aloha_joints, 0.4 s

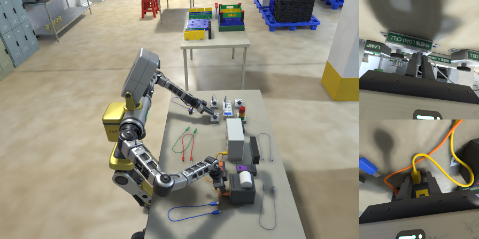R joints 71 49 -88 93 63 -66 50, 527 -247 16, 32 0 -95, 0 100 0, 35. L joints 4 83 -34 110 -165 25 -110, 477 419 49, 81 0 -59, 1 100 0, 13. Torso joints 391. Base. Camera 442 -1187 1208, -10 79 -60, 99 8 -7
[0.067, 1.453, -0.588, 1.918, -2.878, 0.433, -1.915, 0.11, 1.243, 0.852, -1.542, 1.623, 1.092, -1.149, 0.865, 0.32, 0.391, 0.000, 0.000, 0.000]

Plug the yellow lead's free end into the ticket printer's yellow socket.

[0.072, 1.447, -0.590, 1.913, -2.874, 0.434, -1.924, 0.00, 1.243, 0.873, -1.541, 1.646, 1.094, -1.155, 0.865, 0.27, 0.391, 0.000, 0.000, 0.000]
